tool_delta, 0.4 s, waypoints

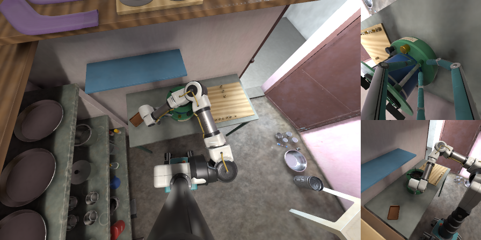R -93 958 434, 47 82 33, -84 29 47, 36, tips 0 -24 199, 21 12 199, -21 12 199. Base. Camera 1076, 0 93 36, 100 0 0

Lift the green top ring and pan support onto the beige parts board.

R488497530498499497501t500500500i500500501m499500500 B500500500
